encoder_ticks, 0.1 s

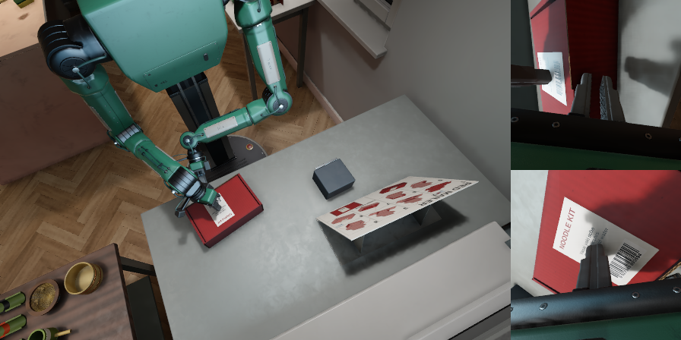R joints -8 8 -19 114 11 -83 70, 432 -121 94, 28 23 -93, -70 -61 -36, 0. L joints 22 5 -102 92 -35 -83 4, 328 -133 61, 80 -19 -57, -56 13 -82, 12. Torso joints 817. Base. Camera 829 -61 1049, -43 13 -89, 47 88 -10
1953,2138,1831,3345,2178,1102,2849,0,2302,2107,885,3098,1651,1099,2095,12,817,0,0,2048

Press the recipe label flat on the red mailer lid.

1912,2152,1827,3376,2176,1102,2859,0,2302,2107,886,3099,1652,1098,2094,12,817,0,0,2048
